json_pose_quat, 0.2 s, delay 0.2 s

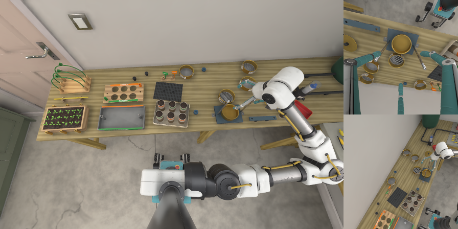R 454 -401 239, 24 6 -97, 22 97 11, 131, tips 0 -72 199, 62 36 199, -63 36 200. Base. Camera 73 -9 960, 36 1 -93, 2 -100 -1
{"arm": {"position": [0.454, -0.401, 0.239], "rotation": [0.119, 0.118, 0.985, 0.042], "gripper": 0.131, "thumb": [0.000, -0.072, 0.199], "index": [0.062, 0.036, 0.199], "middle": [-0.063, 0.036, 0.200]}, "base": [0.000, 0.000, 0.000]}

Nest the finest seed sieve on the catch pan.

{"arm": {"position": [0.522, -0.450, 0.234], "rotation": [0.175, 0.171, 0.970, 0.013], "gripper": 0.132, "thumb": [0.000, -0.073, 0.199], "middle": [-0.062, 0.036, 0.200]}}
